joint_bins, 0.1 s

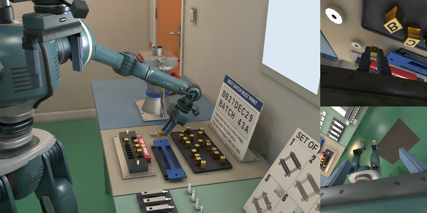R joints 151 41 -119 102 -45 97 -128, 369 -191 520, 0 0 -100, 0 -100 0, 110. L joints 4 63 -15 62 -104 102 25, 236 558 37, -47 -29 -83, 68 -72 -14, 15. Torso joints 491. Base. Camera 887 -753 749, -42 82 -38, 89 46 0

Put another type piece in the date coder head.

128 128 128 128 128 128 128 255 115 133 133 150 117 121 172 0 128 128 128 128
